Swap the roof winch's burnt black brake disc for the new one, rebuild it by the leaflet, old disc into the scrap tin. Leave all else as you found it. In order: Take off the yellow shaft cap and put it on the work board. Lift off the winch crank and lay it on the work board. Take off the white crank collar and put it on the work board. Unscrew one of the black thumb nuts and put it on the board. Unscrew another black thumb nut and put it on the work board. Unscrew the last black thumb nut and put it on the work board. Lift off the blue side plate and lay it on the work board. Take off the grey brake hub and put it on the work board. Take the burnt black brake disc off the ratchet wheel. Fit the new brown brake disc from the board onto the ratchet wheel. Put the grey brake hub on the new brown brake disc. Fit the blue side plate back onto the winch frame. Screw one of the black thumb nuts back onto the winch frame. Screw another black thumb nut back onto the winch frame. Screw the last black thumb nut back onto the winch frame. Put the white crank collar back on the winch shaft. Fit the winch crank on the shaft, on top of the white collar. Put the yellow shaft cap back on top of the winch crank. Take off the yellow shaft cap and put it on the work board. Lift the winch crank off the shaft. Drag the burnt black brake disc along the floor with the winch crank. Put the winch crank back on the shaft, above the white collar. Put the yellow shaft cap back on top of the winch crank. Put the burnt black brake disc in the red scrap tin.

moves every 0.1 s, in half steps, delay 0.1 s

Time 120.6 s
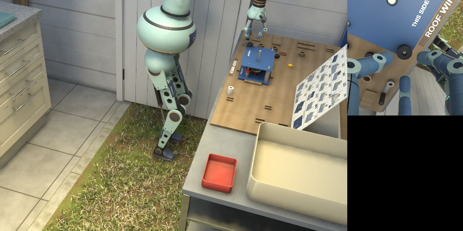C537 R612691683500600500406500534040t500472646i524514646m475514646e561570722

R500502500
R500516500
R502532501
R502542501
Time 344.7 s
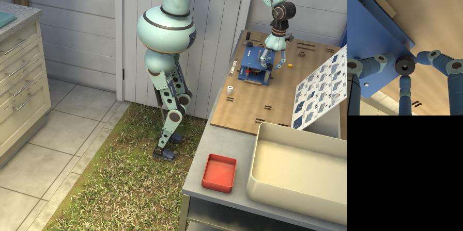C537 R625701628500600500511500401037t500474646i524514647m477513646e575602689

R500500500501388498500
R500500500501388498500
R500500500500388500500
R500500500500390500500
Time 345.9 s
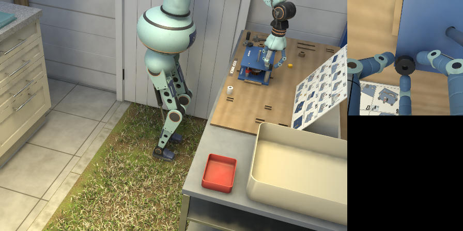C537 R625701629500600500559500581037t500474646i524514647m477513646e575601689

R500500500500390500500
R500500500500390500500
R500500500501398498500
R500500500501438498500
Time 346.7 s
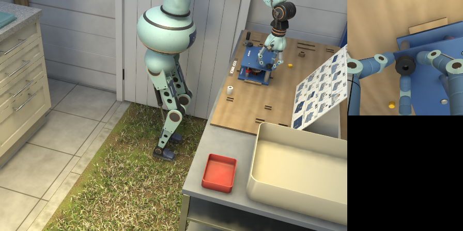C537 R625701628500600500452500588037t500474646i524514647m477513646e575602689

Ri495497499
R500500500500504500500t500505500i496497500m503498500
R500500500500506500500t500505500i496498500m503498500
R500500500500514500500t500505500i497498500m503498500
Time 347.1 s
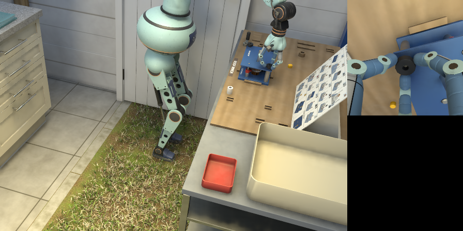C537 R625701628500600500454500589028t500479647i519511646m480511646e575602689

R500500500500528500500t500499500i496498500m503498500
R499500502500562500500i500501500m504498501
R499500502499592502500t500504498i496499498m502498499
R500500500499606502500t500509497i491496496m507495496
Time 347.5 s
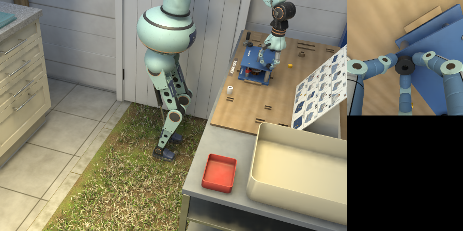C537 R625701629500600500478500598026t500479647i519510647m482511647e574601689

R501502498500610500500t500513495i487492493m511492493
R501500498500610500500t500513495i487492494m512491493
R500500500499610502500
R500500500499608502500
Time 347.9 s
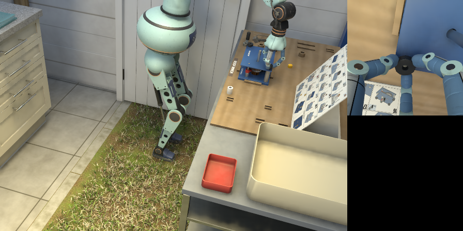C537 R625701629500600500564500577022t500481646i516510646m485512646e575602689

R500500500500608500500
R500500500500610500500
R500500500499612502500
R500500500499610502500
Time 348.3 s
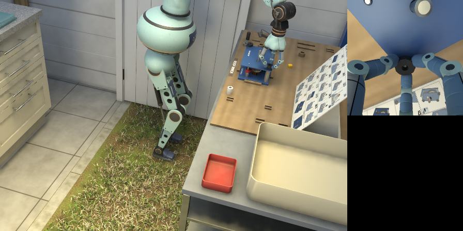C537 R625701629500600500599500516022t500481647i516510646m485512646e575602689

R500500500500608500500m510490494
R500500500500610500500
R500500500500610500500
R500500500499610502500
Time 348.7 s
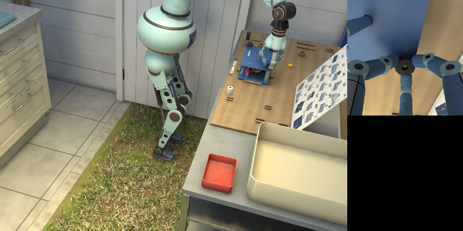C537 R625702629500600501572501430022t500481647i516510646m484511646e575602689

R500500500499610502500
R500500500497608500500
R500500500498608499500
R500500500500610500500
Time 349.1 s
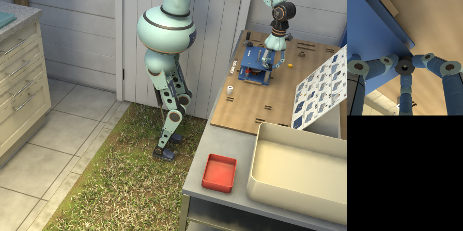C537 R625702628500600500508500400022t500481647i516510646m484511646e575602689

R500500500500610500500
R500500500499610502500
R500500500499612502500
R502500501499610502500
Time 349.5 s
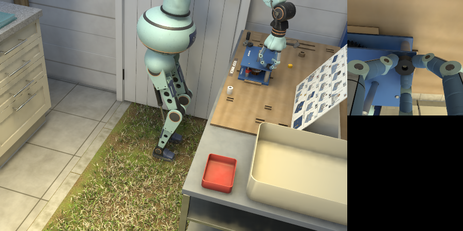C537 R625702628500600500425500433022t500481647i515510646m484511646e575602689

R500500500500610500500
R500500500500610500500
R502500501499612502500
R502500501499610502500
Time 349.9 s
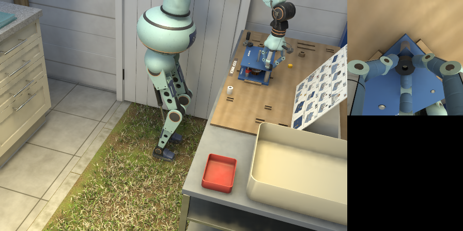C537 R625702628500600500401500511022t500481647i515510646m484511646e574602689

R500500500500600500500i488492493m510489494
R500500500500562500500
R502500501500524500500
Rt500511495i491493495m508491495
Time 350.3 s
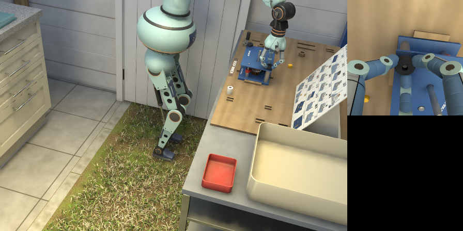C537 R625702628500600500423500564022t500481647i515510646m484511646e574602689

Rt500510496i492494496m506492496
Rt500508497i493495497m505494497
R500500500500498500500t500503499i497498499m502498499
R500500500500496500500t500499500i501500500m499500500
R502502501500492500500t500497500i503501500m497501500
R502502501500482500500t500495500i504502500m496502500
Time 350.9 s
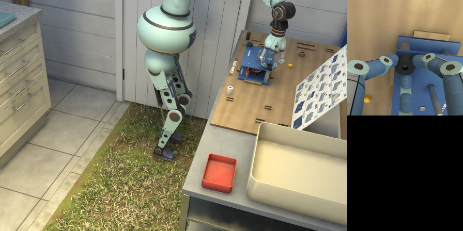C537 R625702628500600500423500564023t500481647i516511646m483511646e574601689

R500500500500448500500t500493500i506503500m494502500
R500500500500414500500t500495500i506502500m496501500
R500500500500400500500i503501500
R500500500500396500500i501500500
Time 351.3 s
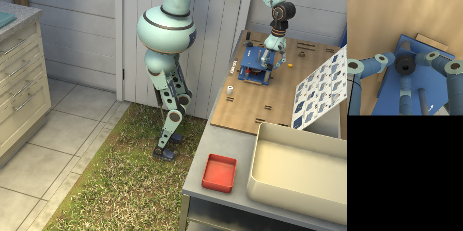C537 R625702629500600500405500532036t500474647i522514646m478513646e575601689

R498500499501398498500i500499500
R500500500501398498500
R500500500500396500500
R500500500500396500500
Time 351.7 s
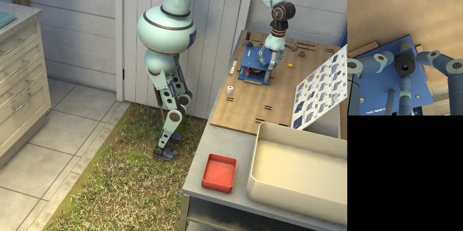C537 R625702629500600500406500465037t500473647i523514646m477513646e574601689

R500500500500396500500
R500500500500396500500
R500500500503398500500
R500500500503398500500
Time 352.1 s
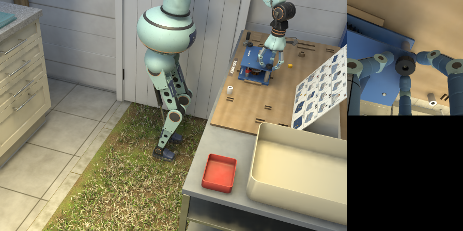C537 R625702629500600500467500405037t500473647i523513646m477513646e575601689

R501500498500396500500
R500500500500396500500
R500500500500396500500
R500500500501396498500
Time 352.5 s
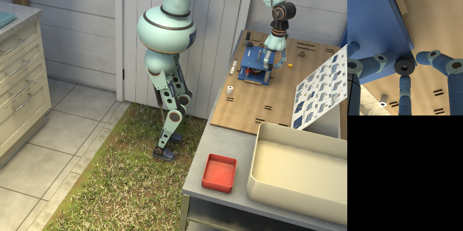C537 R625702628500600500534500406037t500473647i523513646m477513646e575602689

R500500500501396498500
R500500500500396500500
R500500500500396500500
R500500500500396500500
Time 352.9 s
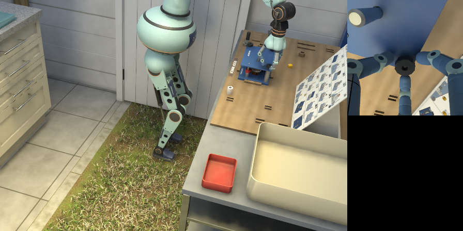C537 R625702629500600500590500457037t500473647i523513646m477513646e575602689

R500500500500398500500
R500500500500398500500
R500500500500396500500
R500500500500396500500
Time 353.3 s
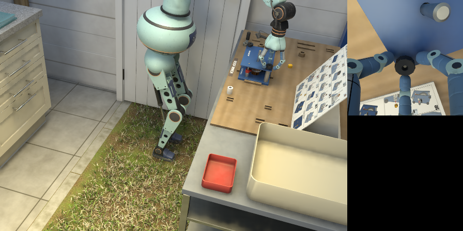C537 R625702629500600500591500542037t500473647i523513646m477513646e575602689

R500500500500396500500
R500500500500396500500
R500500500502396501500
R500500500502398501500
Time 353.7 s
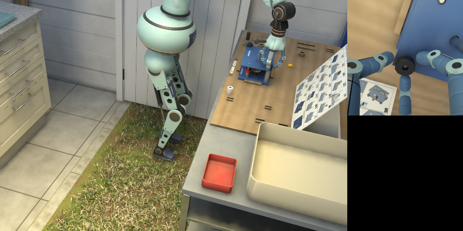C537 R625702629500600500544500590037t500473647i523513646m477513646e575601689

R500500500501398498500
R500500500501404498500
R500500500500440500500
hold
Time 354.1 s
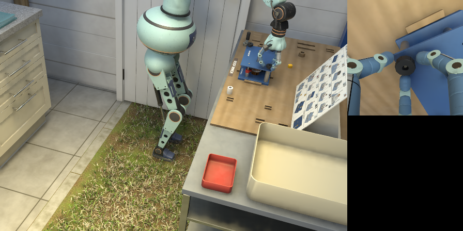C537 R625702629500600500469500595037t500473647i523513646m477513646e575602689

hold
hold
Rt500506499i496498500m504498500
hold
R500500500500502500500t500506500i496498500m504498500
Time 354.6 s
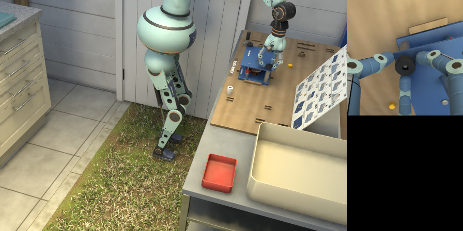C537 R625702629500600500453500588036t500474647i523513646m478513646e575602689

R500500500500506500500t500504500i496498500m504497500
R500500500500514500500t500499500i496498500m504497500
R500500500500528500500t500499500i496498500m504498500
R500500500500562500500t500503499i498499499m502499499
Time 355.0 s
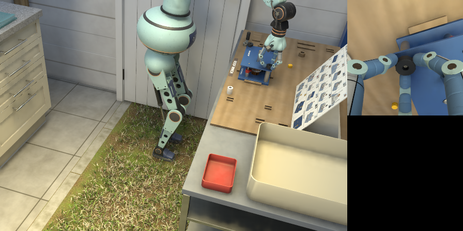C537 R625702628500600500456500590026t500479647i519511647m482510647e575602689

R500500500500594500500t500507498i493497497m507496497
R500500500500608500500t500511496i488494494m512492494
R500500500499610502500t500511496i486494493m513491493
R500500500499608502500i486494493m513491492
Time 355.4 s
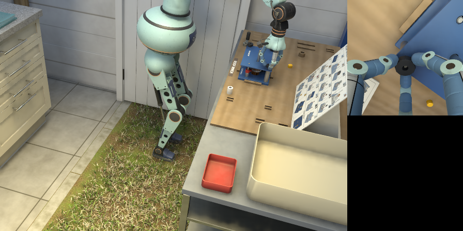C537 R625702628500600500517500598023t500481646i518508646m484511647e575602689

R500500500500610500500
R500500500500610500500
R500500500499608502500i486495494
R502500501499610502500
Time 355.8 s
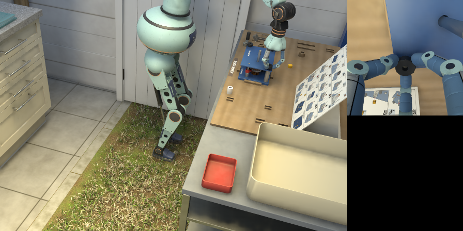C537 R625702628500600500584500555022t500481646i518508646m484511646e575602689

R500500500500612500500
R500500500498610499500
R500500500499608502500
R500500500500610500500
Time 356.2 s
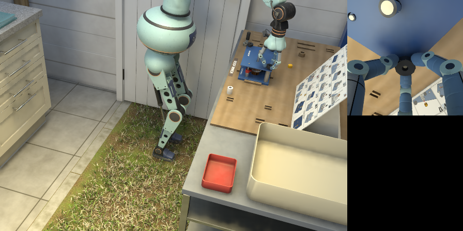C537 R625702629500600500597500476022t500481646i518508646m484510646e575602689

R501500498500610500500
R500500500500610500500
R500500500499608502500t500510495i486496493m513491493
R500500500499610502500
